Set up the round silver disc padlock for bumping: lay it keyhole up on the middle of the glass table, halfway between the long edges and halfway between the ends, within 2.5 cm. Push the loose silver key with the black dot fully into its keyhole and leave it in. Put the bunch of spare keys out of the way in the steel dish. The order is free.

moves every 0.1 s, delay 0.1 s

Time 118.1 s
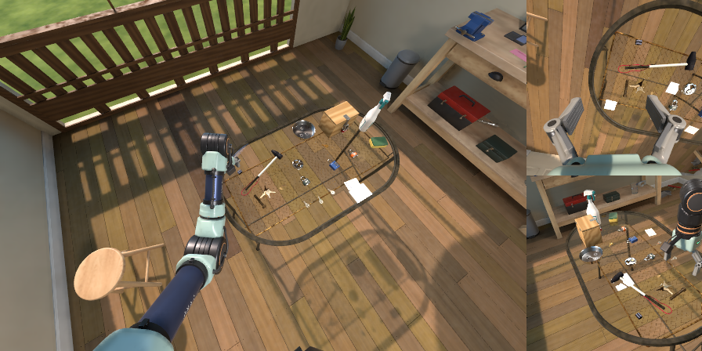C567 R465667322496600506567498574096e462635246

hold
B501499502
B504496506
B509492511
B515487517
B520483523
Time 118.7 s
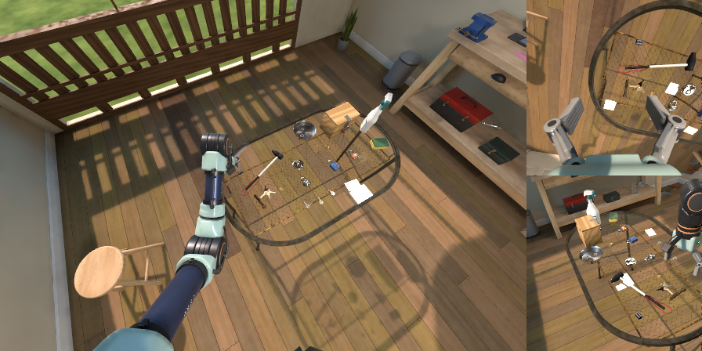C567 R465667322496600506567498574096e463635246

B524479530
B529476536
B533473541
B537470544
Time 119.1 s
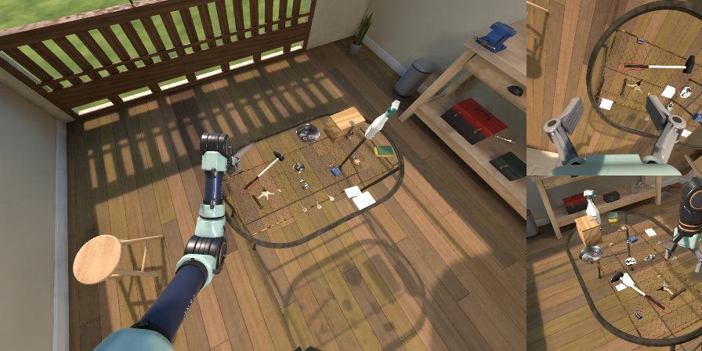C567 R465667322496600506567498574096e462635246

B541466550
B545463554
B547461557
B551459561
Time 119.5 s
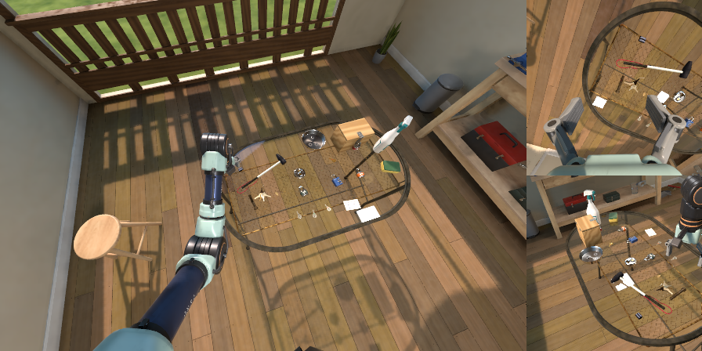C567 R465667322496600506567498574096e462635246

B553458564
B557455569
B559454570
B560453572
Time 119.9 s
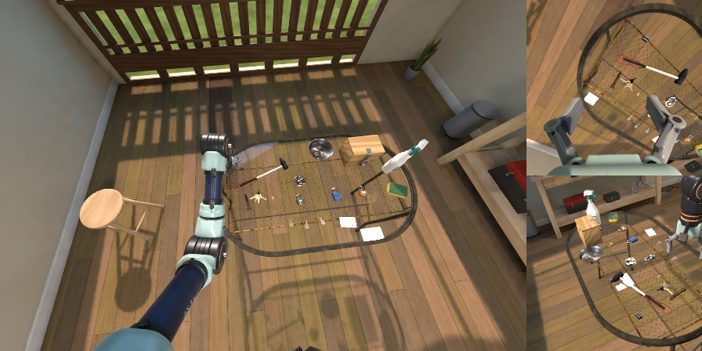C567 R465667322497600506567498574096e462635246

B562452573
B562451574
B562451574
B562451574
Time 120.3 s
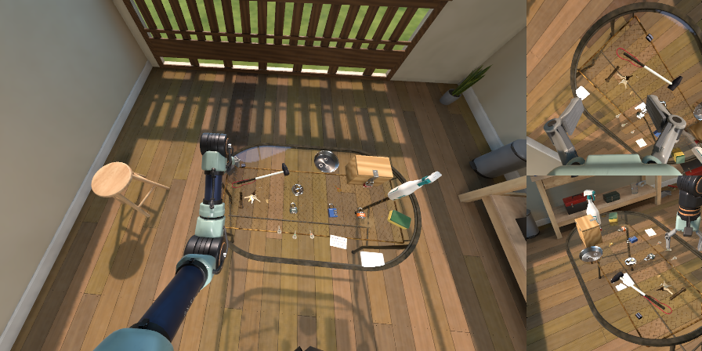C567 R465667322497600506567498574096e465635246

B561452573
B559454571
B558454570
B555456566
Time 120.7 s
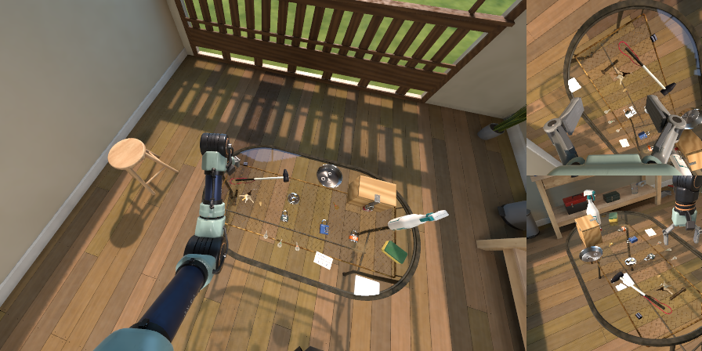C567 R465667322496600506567498574096e462635246

B553457564
B551459561
B548461558
B544465553
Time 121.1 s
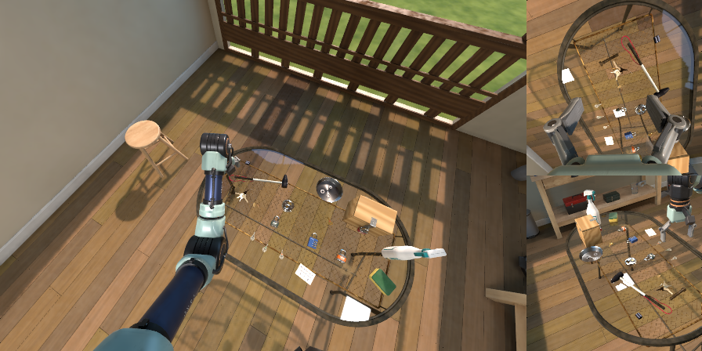C567 R465668322497600506567498574096e464635246

B540468548
B537470544
B531473538
B527477534
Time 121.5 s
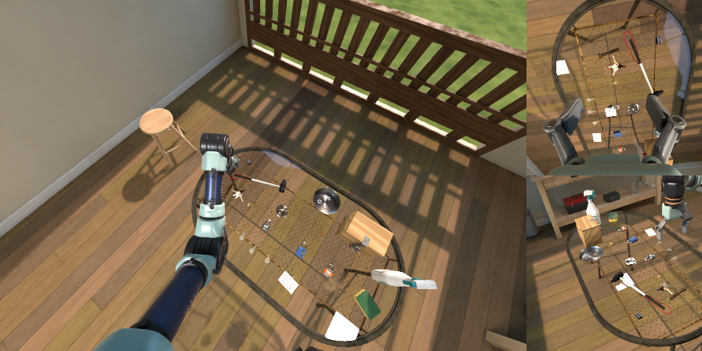C567 R465667322496600506567498574096e464635246

B523481528
B518485522
B513489516
B508493511
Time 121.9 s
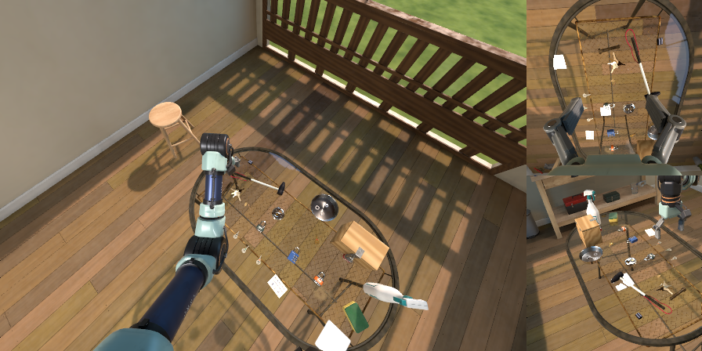C567 R465667322496600506567498574096e463635246

hold
hold
hold
hold
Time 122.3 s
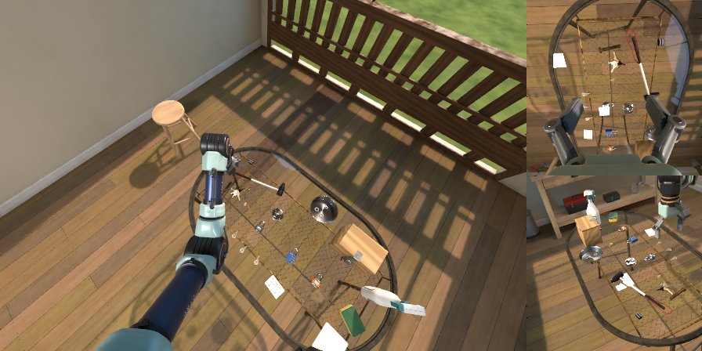C567 R465667322496600506567498574096e462635246

hold
R500502500500495499500
R501504500500489497500
R501508500500479495500
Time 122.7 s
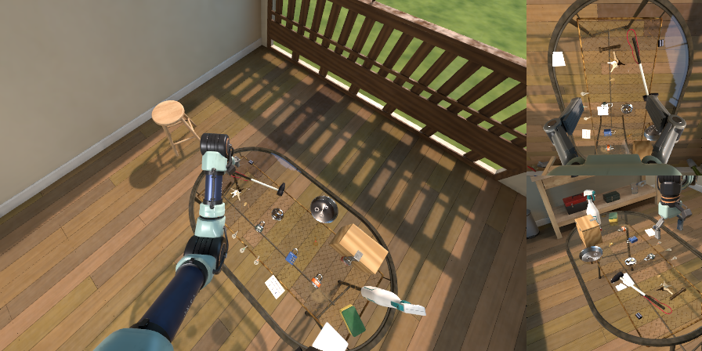C567 R465668322497600506564498577096e462635246

R501510501500471493500
R502512501499465491500
R502513501498462490500
R502514501497459489500
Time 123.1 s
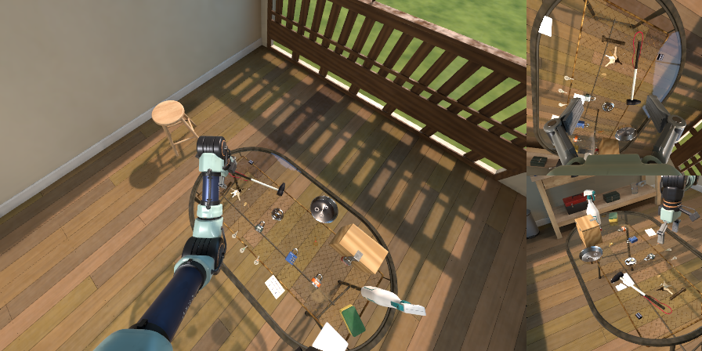C567 R466672322505600505526494596096e461635246

R503513501497459490500
R503512501496459490500
R503512500494459489500
R503511500493459489500
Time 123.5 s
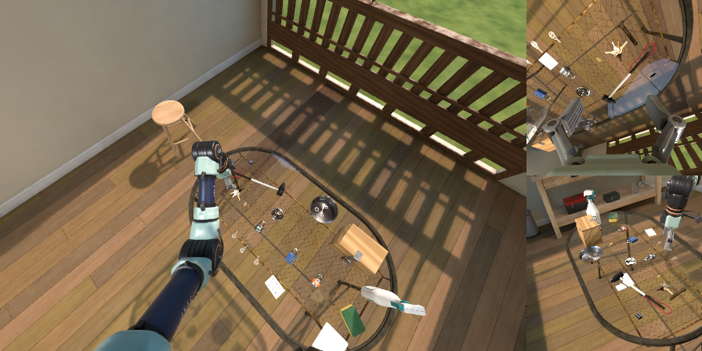C567 R467678322518598506460502592096e459636244

R503510500492460489500
R503509500492461489500
R502509501491461489500
R502509500489461489500
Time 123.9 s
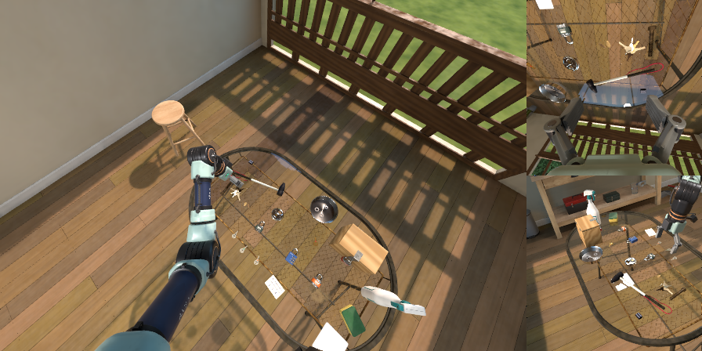C567 R468682322528596508423518561096e457637242

R503509500488459488500
R502509500487460488500
R502508500486460487500
R502507501486461487500
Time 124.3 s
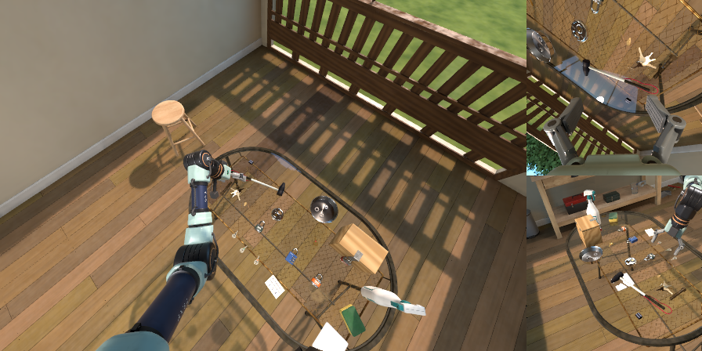C567 R469686323540591511409541497096e455638240

R502506501485463487500
R502506501484464487500
R500505502484464487500
R500505500483464487500
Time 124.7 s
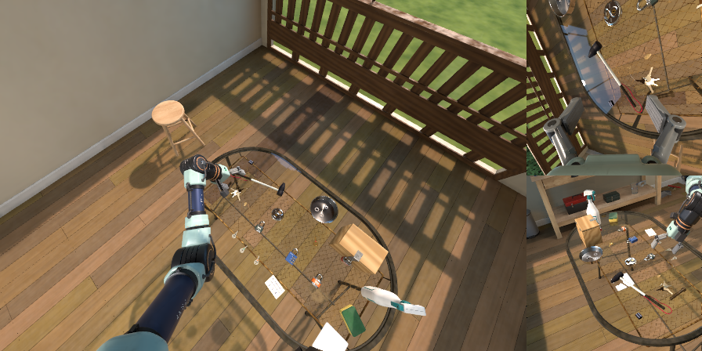C567 R470689323550585515433549444096e454638239

R501505501482464486500
R500505502481464485500
R500504502480464484500
R499504501480465484500
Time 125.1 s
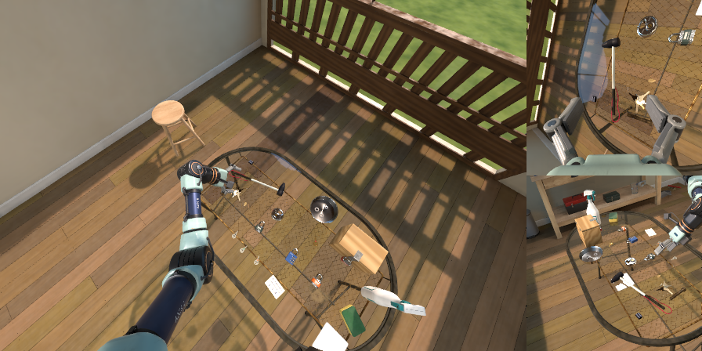C567 R470690324557580520476539411096e453638238

R499503501480467485500
R499503501481469486500
R499502502483472487500
R498502501487480490500
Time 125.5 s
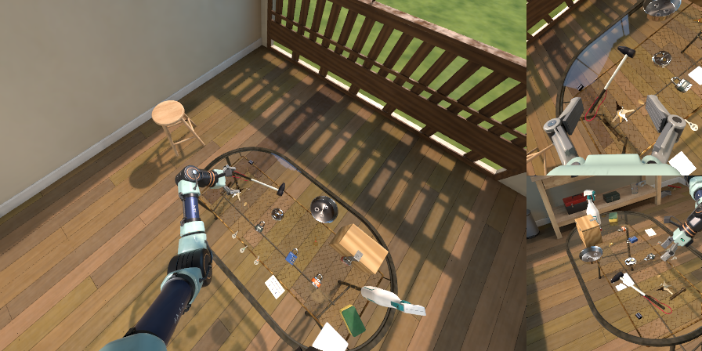C567 R470692324563573527530510405096e452639235

R499502501492487493500
R500501501496494496500
hold
R499499500500500500500
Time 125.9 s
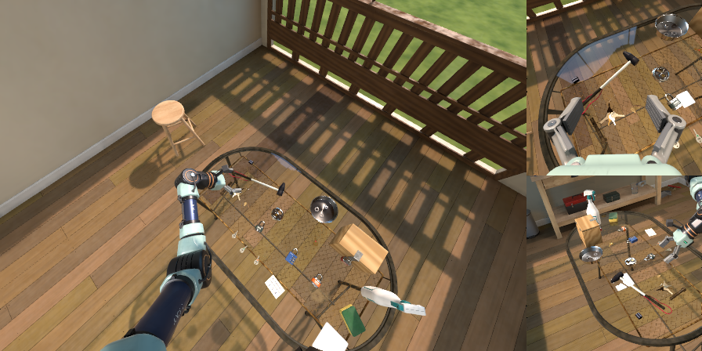C567 R469692325565570529541499409096e452639235

hold
R500500500
hold
R500504500e500504500
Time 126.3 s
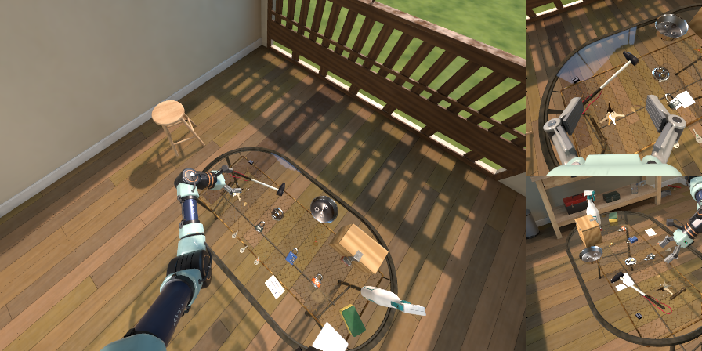C567 R469692325565571529541500409096e452639235

R500510500e500510499
R500517500e500518499
R500523500e500522500
R500528500e500523500
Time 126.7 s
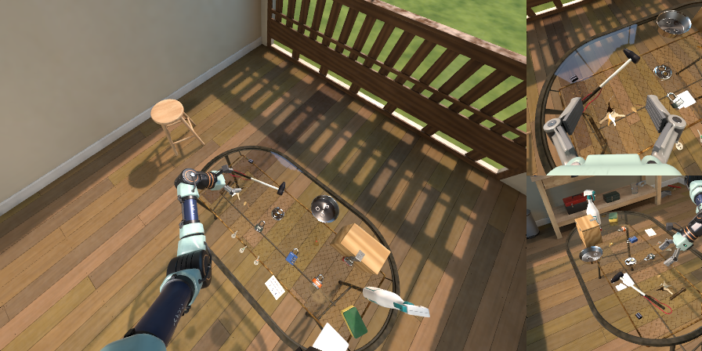C567 R469692325565571529541500409096e452639235

R500528500e500523500
R500523500e500522500
R500523500e500522500
R500523500e500522500
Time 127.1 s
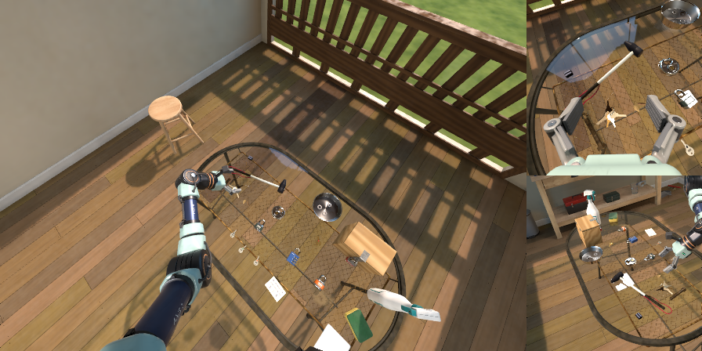C567 R469694325565571529541500409096e452639235

R500522500e500522499
R500521500e500522499
R500522500e500522499
R500521500e500522500
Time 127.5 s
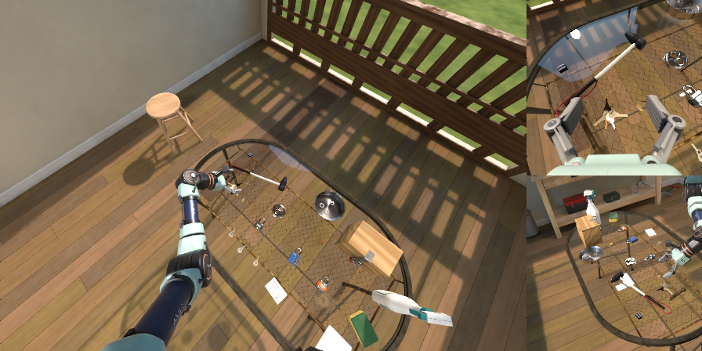C567 R469694325565571529541500409096e452639235

R500521500e500523500
R500518500e500523499
R500513500e500520499
hold
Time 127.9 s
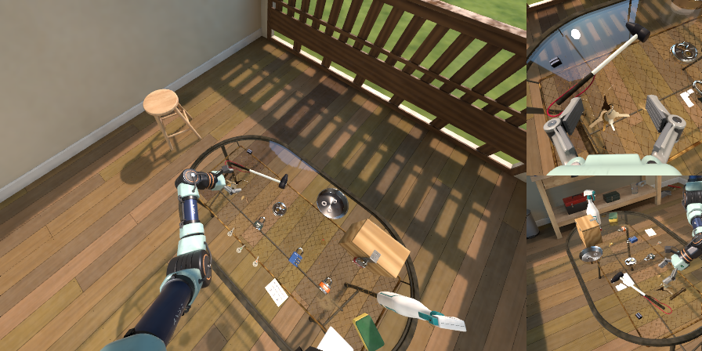C567 R469693325565571529541500409096e452638235

R500501500
hold
hold
hold
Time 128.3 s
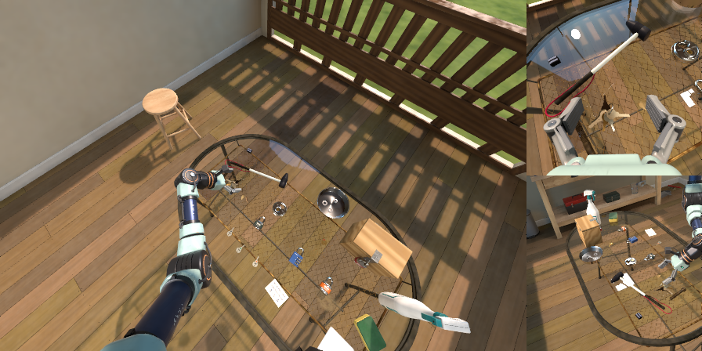C567 R469692325565571529541500409096e452639235

R500505502500500500460
R500511503500500500460
R500518505500500500460
R499523506500500500460
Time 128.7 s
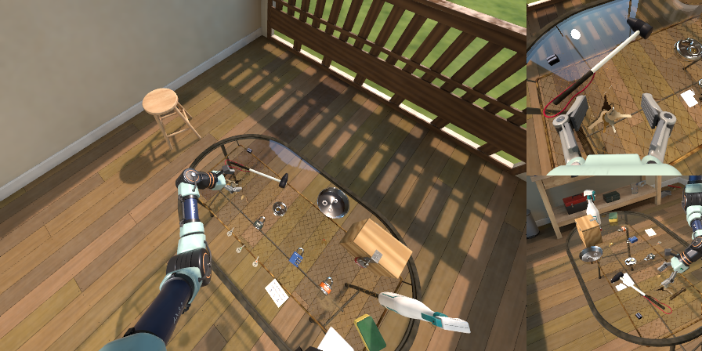C567 R469695326565570529541500409078e452639236

R499524506
R499521504
R500515501
R500509499
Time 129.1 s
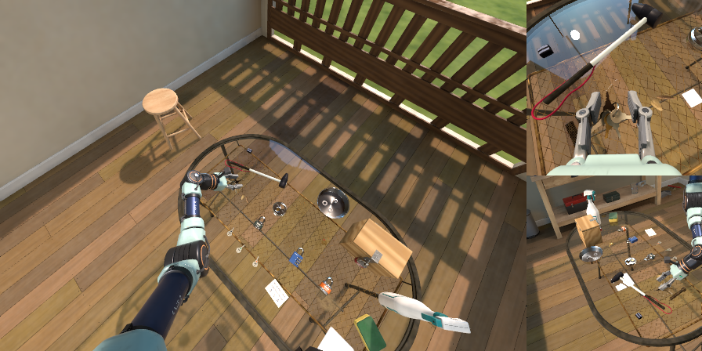C567 R469704328565570529541499409044e450637241

R500504500
hold
hold
R500500500500500501460
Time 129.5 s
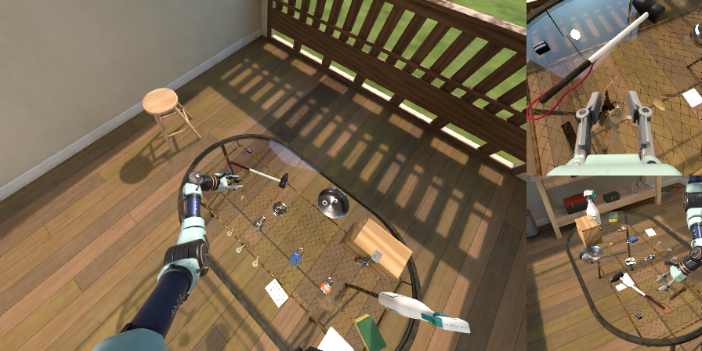C567 R469706327565570529541500409044e450636242

R500500500500500501460
R500500500500500500460
R500500500500500500465
hold
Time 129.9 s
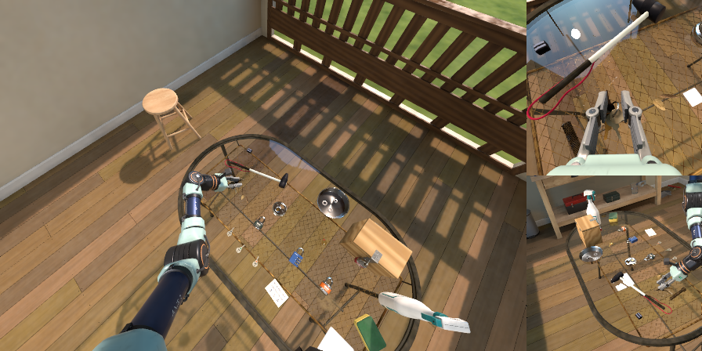C567 R469706327564571529541500409016e450637242

hold
hold
hold
hold
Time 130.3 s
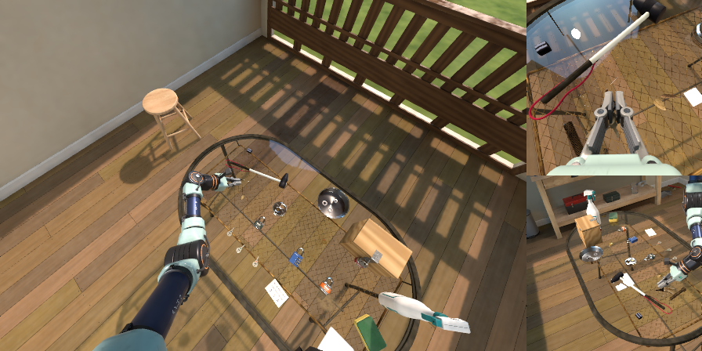C567 R469705328564571529541501409003e450637242

hold
hold
hold
hold
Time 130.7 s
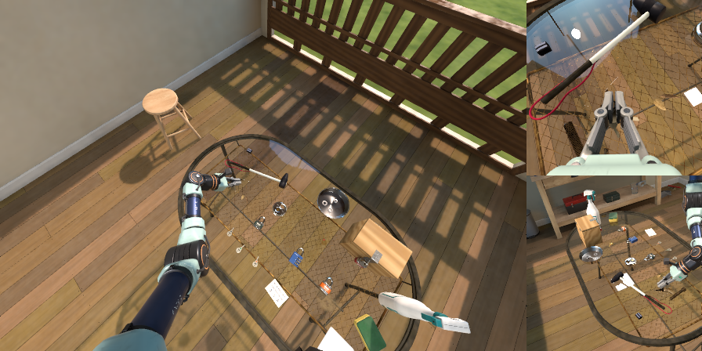C567 R469705328564571529541501409003e450637241

R501496498
R503489498
R506478497
R509468498
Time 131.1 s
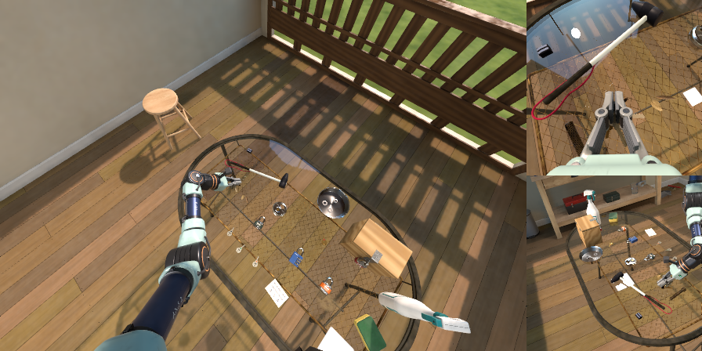C567 R470701327564571529541500409001e451638239

R517465497
R527470495500500499500
R541479492
R550488489
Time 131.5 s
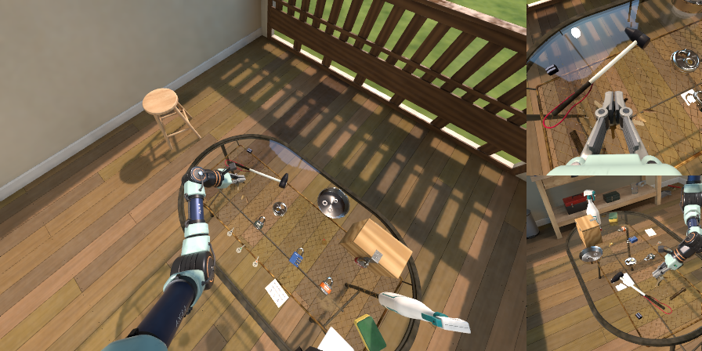C567 R478689326564571529542500409001e454640234

R558495487
R561497487
R562497487
R562497486
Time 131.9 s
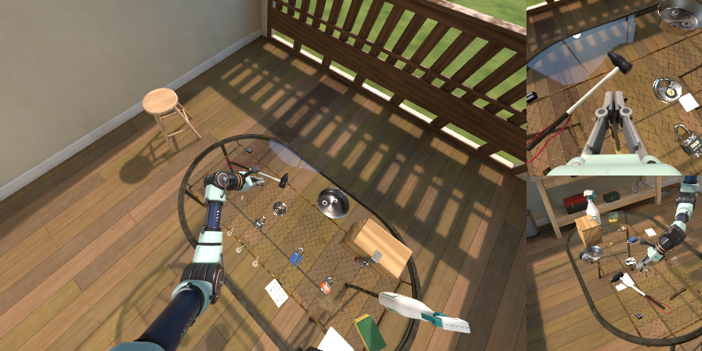C567 R502687321564571529541500409001e460642228

R561498486
R562498486500500500500
R561498487
R562497487
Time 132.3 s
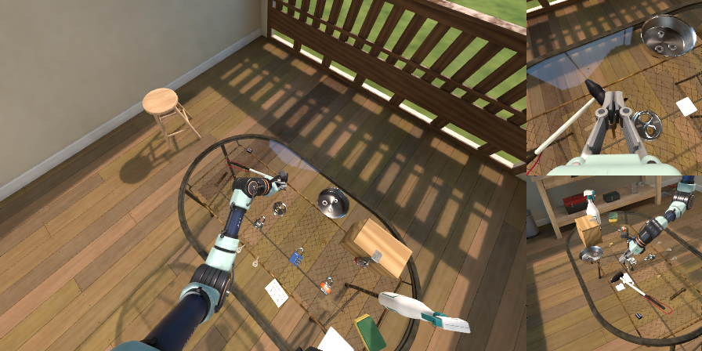C567 R527686315563572529542500409001e465642225

R561497487
R562497486
R561497486
R560497487
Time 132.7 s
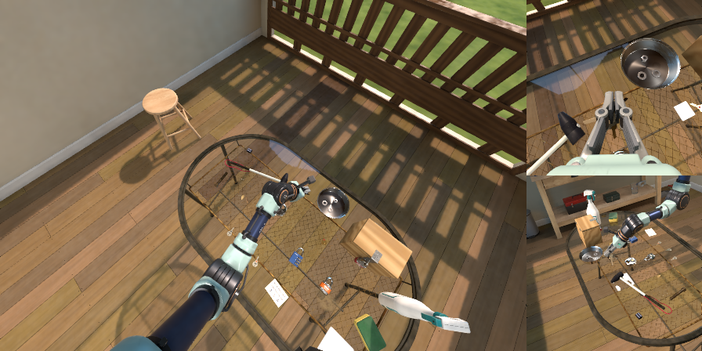C567 R555686309563572529542500409001e475640229

R561497487
R559499487499500500500
R550504489
R537510492
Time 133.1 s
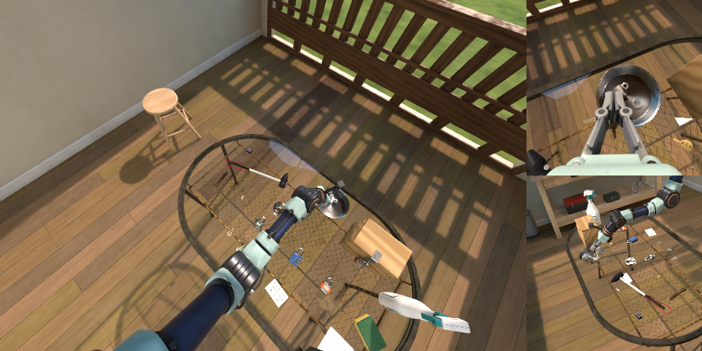C567 R579686304563572529542499409001e487635234

R523518495
R514524497
R507527499
R505526499
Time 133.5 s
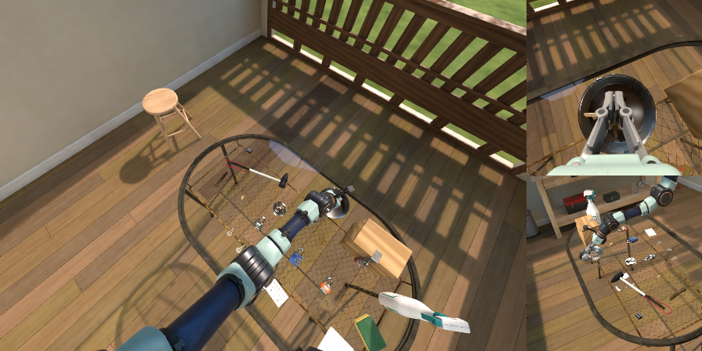C567 R586693302564572528541499409001e493632236

R503520499
R501513500
R499507500
hold
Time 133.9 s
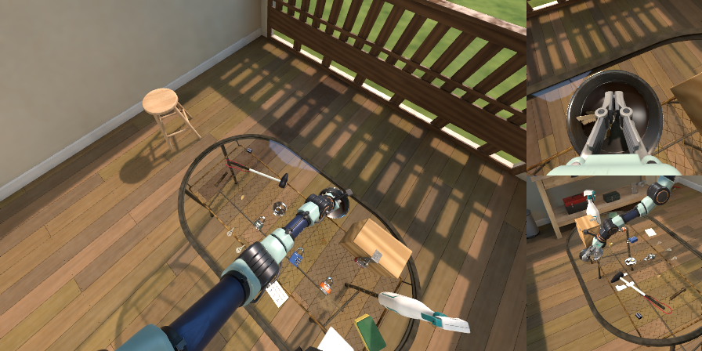C567 R587700302564571529542500409002e497630238

hold
hold
hold
hold
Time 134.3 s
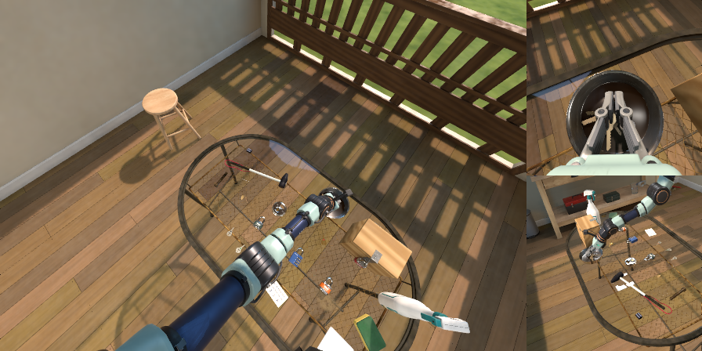C567 R587700302564571529542500409002e497630238

hold
hold
hold
hold
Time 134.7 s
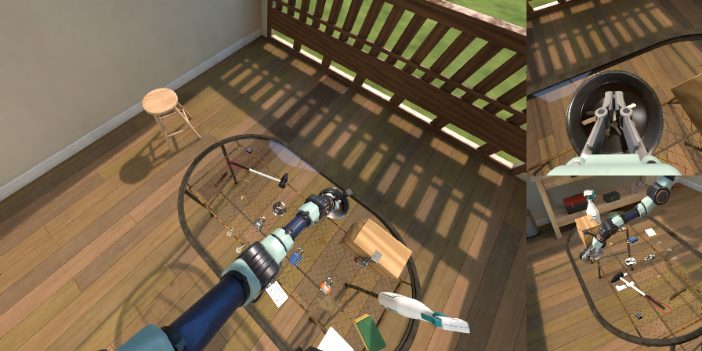C567 R587700302564571529542500409002e497630238

hold
hold
hold
hold
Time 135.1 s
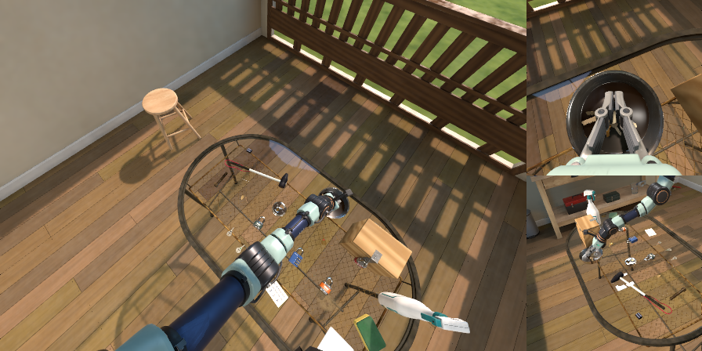C567 R587700302564571529542500409002e497630238

R499500500500500500500
hold
hold
hold
R500500500
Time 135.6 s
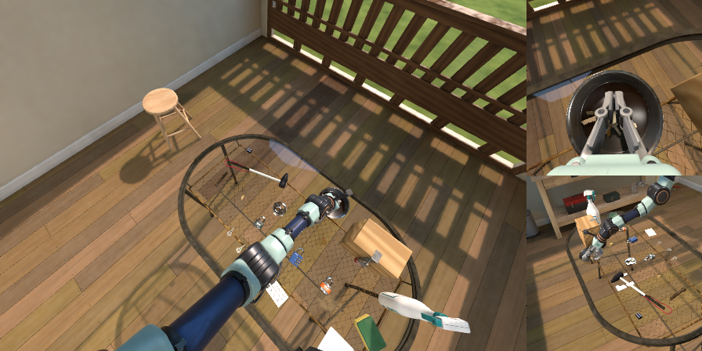C567 R587700302564571529542500409002e497630238

hold
hold
hold
R500500500500500500528
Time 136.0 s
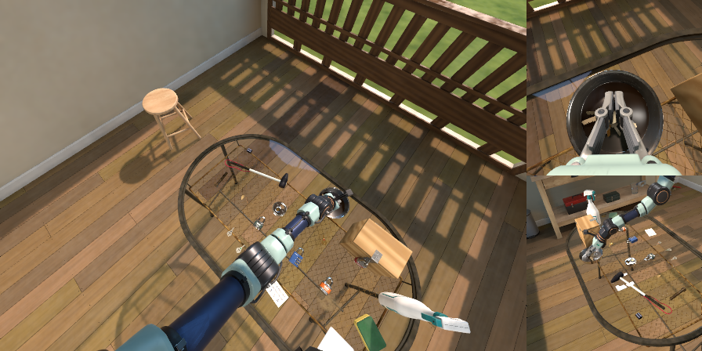C567 R587700302564571529542500409002e497630238

hold
hold
hold
hold
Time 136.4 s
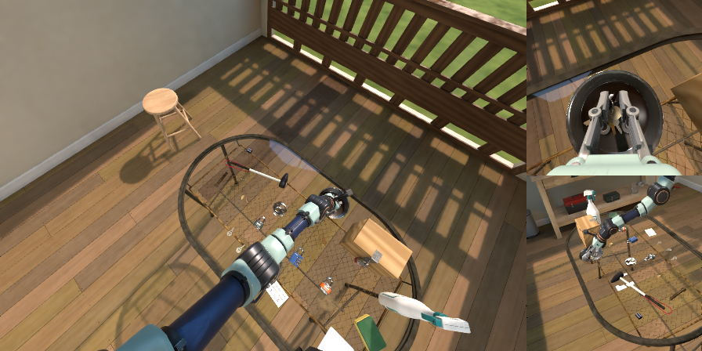C567 R587700302564571529542500409024e497630238

hold
hold
hold
hold
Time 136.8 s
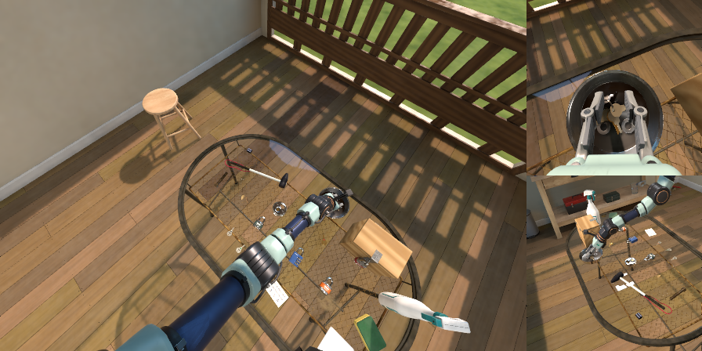C567 R587700302564571529542500409034e497630238

hold
R498497500
R494493500499500500540
R487486499499502500540
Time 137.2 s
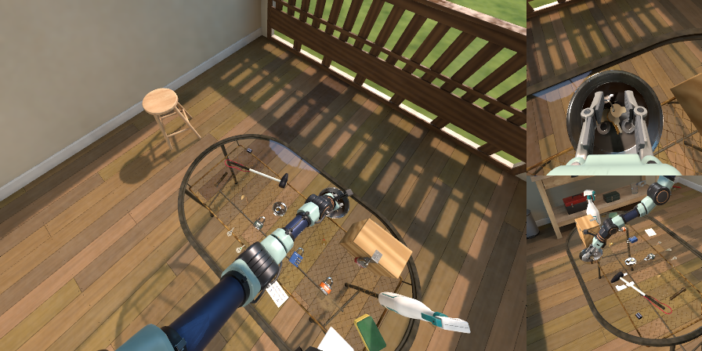C567 R587699302564571529542500409034e496630238

R479481498500505500540
R467483496500510500540
R455489495500515500534
R446495495500520500500
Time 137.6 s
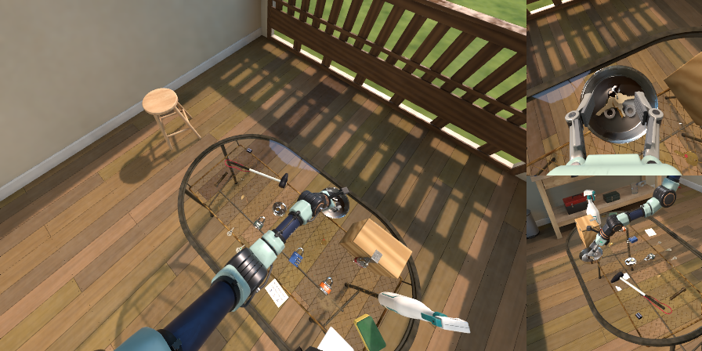C567 R578692301565572524535500406072e487635234

R442499494500522500500
R441502494500522499500
R440505493499522499500
R443509493499521500500
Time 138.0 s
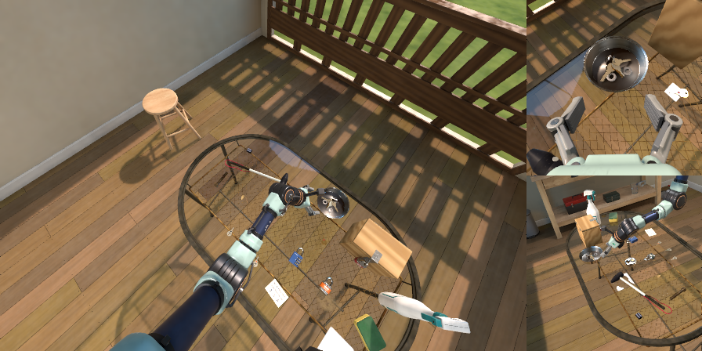C567 R552691298570571503504500400092e473640231

R443512494499521500500
R445514494500519501500
R451513495500517501500
R464511495499513501500
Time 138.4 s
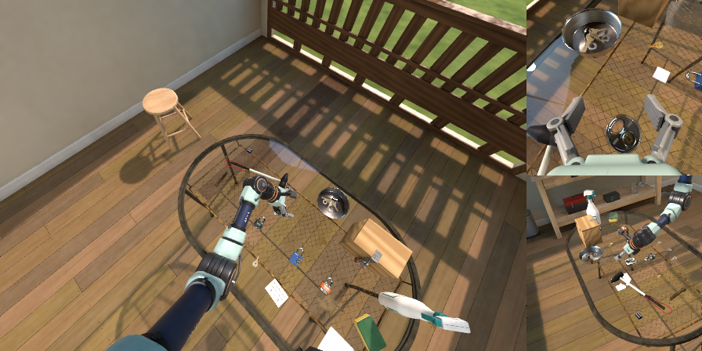C567 R532695296569571486480500402092e469640233

R477507497499509500500
R490503499
R497501500
hold
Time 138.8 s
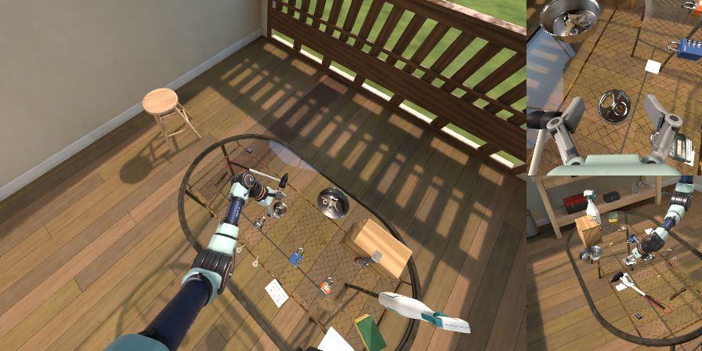C567 R521698295567571477467500406092e466639236

hold
R500505499500500501500
R500511499
R499517499
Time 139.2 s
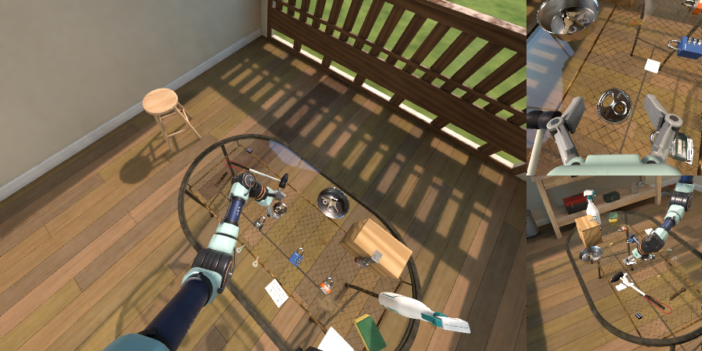C567 R521700295566572477467500406092e467639236

R499520499
R499517499
R500510500
R500505501
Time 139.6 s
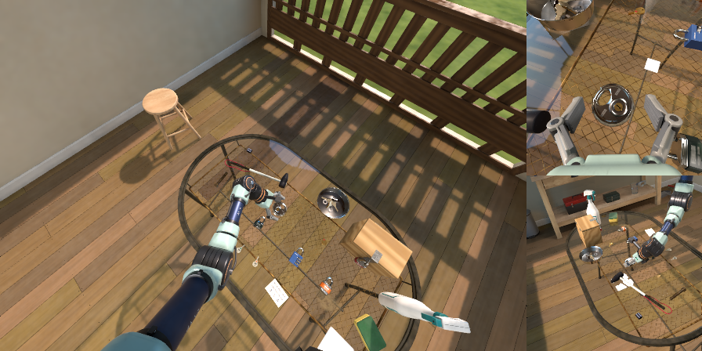C567 R521707294566571476467499406092e467638238

hold
hold
R500500500500500501460
hold
